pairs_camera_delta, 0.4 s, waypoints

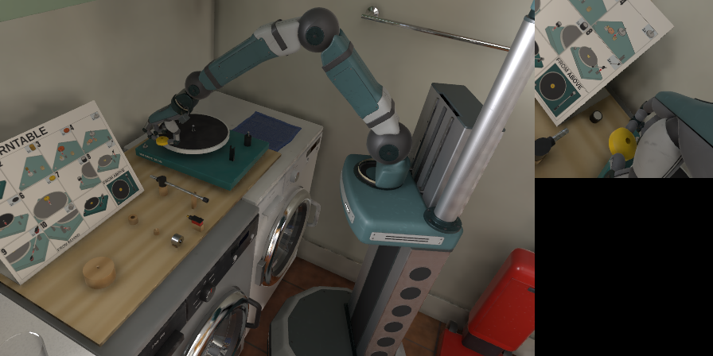R -319 -107 1217, -9 80 60, -96 -23 15, 20, tips 17 23 106, 17 71 107, 6 45 63. Base. Camera 1678, 9 -79 -60

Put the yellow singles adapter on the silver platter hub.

position x=+48 y=-79 z=+121 rotation rx=-1.0 ry=+10.3 rz=+7.9 grip=-15 thumb thumb_x=+1 thumb_y=+8 thumb_z=-2 index index_x=+1 index_y=-8 index_z=-2 middle middle_x=+0 middle_y=+0 middle_z=+0 | base forward=+0 left=+0 turn_left=+0.0
